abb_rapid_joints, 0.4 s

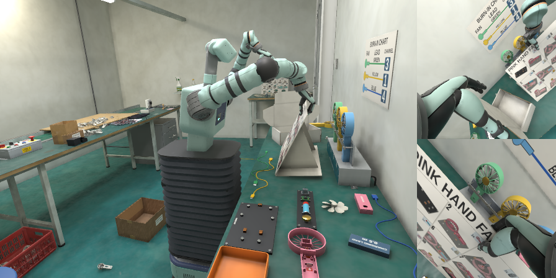R joints 122 35 -89 85 -109 93 -132, 508 31 241, -34 1 -94, 94 -1 -34, 0, tips 12 34 104, 18 43 105, 2 43 105. L joints 5 109 67 114 162 -134 93, 311 334 460, 0 0 -100, -100 0 0, 81, tips 13 10 103, 18 -89 104, 3 -90 105. Torso joints 206. Base. Camera 459 -1253 485, -31 91 -27, 95 30 -7
T_ROB_R: MoveAbsJ [121.6,34.9,-89.3,85.1,-108.8,92.9,-132.0], vmax, fine, tool0;
T_ROB_R: g_MoveTo 0.0;
T_ROB_R: Set_thumb [12.4,34.1,104.1];
T_ROB_R: Set_index [17.6,43.4,104.7];
T_ROB_R: Set_middle [1.6,43.4,105.4];
T_ROB_L: MoveAbsJ [5.3,109.4,67.0,113.8,162.0,-133.6,93.4], vmax, fine, tool0;
T_ROB_L: g_MoveTo 80.6;
T_ROB_L: Set_thumb [12.7,10.3,103.3];
T_ROB_L: Set_index [17.8,-89.0,104.3];
T_ROB_L: Set_middle [3.5,-89.5,105.2];
Set_torso [206.2];
Set_base [0.0,0.0,0.0];

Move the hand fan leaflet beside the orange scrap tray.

T_ROB_R: MoveAbsJ [124.2,37.8,-85.8,92.7,-109.1,97.7,-128.4], vmax, fine, tool0;
T_ROB_R: g_MoveTo 0.3;
T_ROB_R: Set_thumb [17.2,65.1,86.1];
T_ROB_R: Set_index [15.8,24.0,93.8];
T_ROB_R: Set_middle [4.5,31.0,98.2];
T_ROB_L: MoveAbsJ [5.2,109.3,66.9,113.9,161.8,-133.4,93.3], vmax, fine, tool0;
Set_base [0.0,0.1,0.0];
